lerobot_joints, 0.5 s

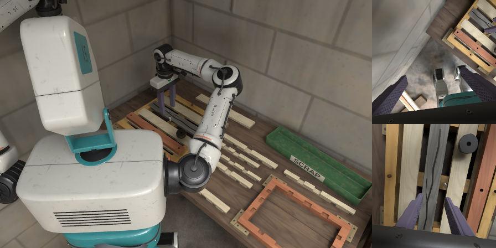R joints 113 27 -111 78 -67 85 1, 534 -161 83, -1 0 -100, -71 71 1, 52. L joints 157 16 -130 69 -29 105 -143, 415 149 365, 0 0 -100, 0 -100 0, 128. Torso joints 211. Base. Camera -392 -208 858, 72 -3 -69, -4 -100 -1
{"right_j1.pos": 113.0, "right_j2.pos": 26.9, "right_j3.pos": -110.9, "right_j4.pos": 77.7, "right_j5.pos": -67.4, "right_j6.pos": 85.2, "right_j7.pos": 1.0, "right_grip.pos": 40, "left_j1.pos": 156.6, "left_j2.pos": 16.3, "left_j3.pos": -130.0, "left_j4.pos": 68.7, "left_j5.pos": -29.2, "left_j6.pos": 105.3, "left_j7.pos": -142.8, "left_grip.pos": 100, "t1.pos": 210.7, "forward.pos": 0.0, "left.pos": 0.0, "turn_left.pos": 0.0}

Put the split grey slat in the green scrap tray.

{"right_j1.pos": 110.7, "right_j2.pos": 26.6, "right_j3.pos": -111.7, "right_j4.pos": 76.4, "right_j5.pos": -69.3, "right_j6.pos": 83.1, "right_j7.pos": -0.1, "right_grip.pos": 40, "left_j1.pos": 156.6, "left_j2.pos": 16.3, "left_j3.pos": -130.0, "left_j4.pos": 68.7, "left_j5.pos": -29.2, "left_j6.pos": 105.4, "left_j7.pos": -142.8, "left_grip.pos": 100, "t1.pos": 210.8, "forward.pos": 0.0, "left.pos": 0.0, "turn_left.pos": 0.0}
